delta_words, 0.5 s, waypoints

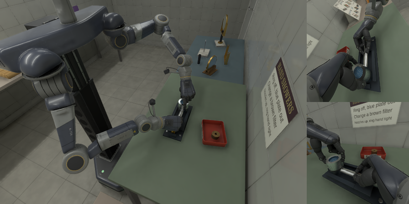R 92 665 550, 32 69 64, 94 -18 -28, 0, tips 17 38 124, 16 59 126, 7 44 66, -10 42 59, -22 41 53. L 137 631 642, 0 100 0, -9 0 100, 36, tips 16 -11 125, 16 -80 125, 7 -45 63, -10 -42 56, -22 -41 51. Base. Camera 702, -4 69 72, 100 6 0

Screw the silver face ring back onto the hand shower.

R down 3 tipaway 0 open 1t498501499i501493498m500500500r500501500l500500500 L down 1 away 1 cw 53 close 15t499478497i502522496m500500500r500500500l501501500 B500500500
